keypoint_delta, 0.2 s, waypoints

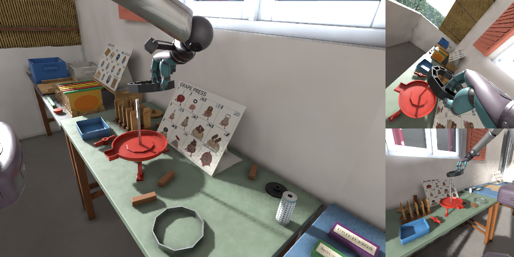R -94 206 698, -16 96 24, -53 -29 79, 19, tips 15 32 123, 24 65 126, 6 66 126, -10 43 56, -22 42 51. Base. Camera 569, 2 46 89, 100 -5 0

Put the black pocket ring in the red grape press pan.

R457483536487494514500502488t505524491i497483494m499483491r500499500l500500500
